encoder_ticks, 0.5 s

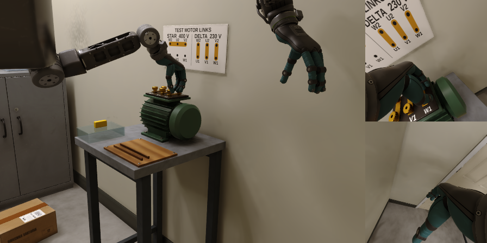R joints 106 -6 -127 50 -76 100 -40, 630 -68 278, 3 3 -100, -7 -100 -3, 96, tips 15 -12 123, 21 106 124, 4 106 125, -13 107 122. L joints 8 48 1 108 39 -76 29, 545 432 192, 3 -8 -100, -97 -25 -1, 20, tips 15 -28 125, 21 -65 125, 5 -63 125, -11 -62 120. Torso joints 358. Base. Camera 31 -580 370, 46 85 -26, 88 -47 2
3254,1981,605,2612,1186,3184,1598,96,15,-12,123,21,106,124,4,106,125,-13,107,122,2143,2599,2064,3277,2490,1188,2373,20,15,-28,125,21,-65,125,5,-63,125,-11,-62,120,358,0,0,2048

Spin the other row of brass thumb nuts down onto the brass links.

3253,1979,606,2609,1187,3185,1597,96,15,-12,123,21,106,124,4,106,125,-13,107,122,2031,2658,2231,3181,2619,1252,2215,21,15,-29,124,21,-65,125,4,-65,126,-12,-66,121,358,0,0,2048
